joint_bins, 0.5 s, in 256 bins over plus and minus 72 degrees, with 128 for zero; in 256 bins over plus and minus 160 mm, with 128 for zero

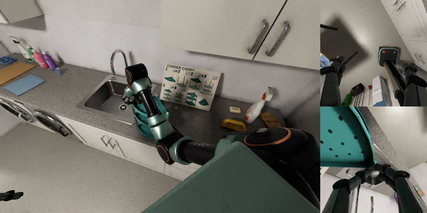R joints 33 -8 96 -4 -106 -89, 625 -170 283, 38 8 -92, -2 100 8, 10, tips 0 -15 144, 12 9 146, -12 15 145. L joints -15 128 129 -68 54 -53, 380 353 348, 0 0 -100, 0 -100 0, 126, tips 0 75 145, 12 -74 147, -12 -74 147. Torso joints 934. Base. Head -32 48. Camera 121 -40 784, 57 -36 -74, -53 -85 0

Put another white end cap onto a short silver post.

126 129 126 129 132 128 0 128 134 125 128 123 126 128 123 125 127 131 127 130 126 127 255 128 128 128 128 128 128 128 128 128 128 128 128 128 128 128
